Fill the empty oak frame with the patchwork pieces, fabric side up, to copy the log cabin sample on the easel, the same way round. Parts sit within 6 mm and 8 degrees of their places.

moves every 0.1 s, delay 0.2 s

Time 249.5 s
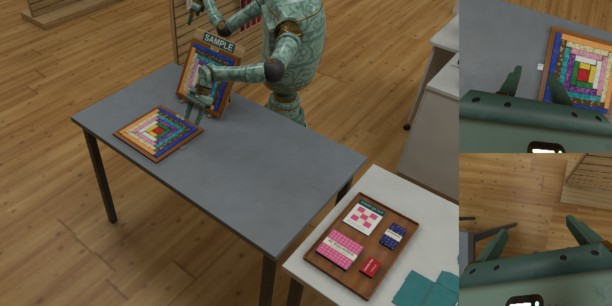C542 R444789876465592516536497593110e494771810 L462788622465586463425498567051e549723618

hold
hold
hold
hold
hold
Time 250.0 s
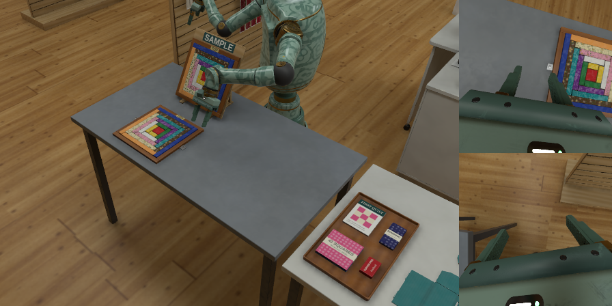C542 R444789876465592516536497593110e494771810 L466787620465586463425499567051e551724617

hold
hold
hold
hold
hold
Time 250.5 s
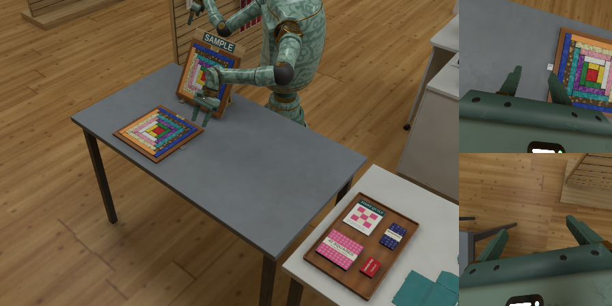C542 R444789876465592516536497593110e494771810 L466788620466586463425499566051e551724617

done
